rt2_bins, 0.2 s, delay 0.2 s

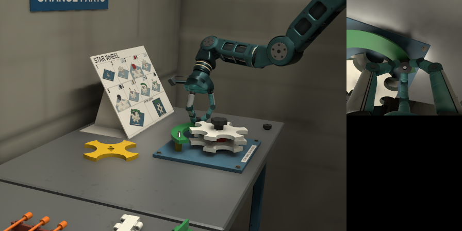R 517 160 77, 0 0 -100, 27 -96 0, 24, tips 0 -19 151, 19 11 152, -17 10 152. Base. Camera -541 1213 485, 72 -64 -26, -66 -75 5

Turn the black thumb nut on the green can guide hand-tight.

0 128 128 128 128 128 121 240 128 128 128 128 128 129 128 128 128 128 128 128
